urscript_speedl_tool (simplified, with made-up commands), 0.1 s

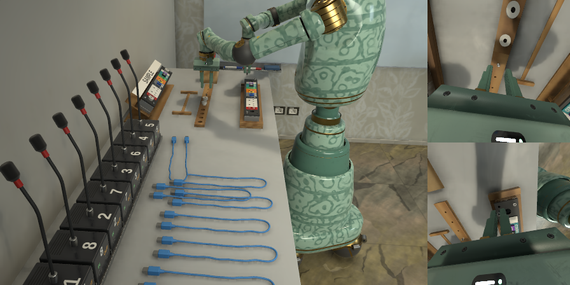R 164 576 1817, 0 100 0, 100 0 -7, 8. L -24 612 1707, 0 100 0, -100 0 7, 27. Base. Camera 1474, 1 47 88, 100 -1 0

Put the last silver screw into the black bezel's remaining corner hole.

right: speedl(in_tool([0.000, 0.000, 0.050, 0.00, 0.00, 0.00]), a=5)
right: rq_move(255)
left: speedl(in_tool([-0.007, 0.005, 0.061, 0.00, 0.00, 0.00]), a=5)
left: rq_move(192)
set_base([0.000, 0.000, 0.00])
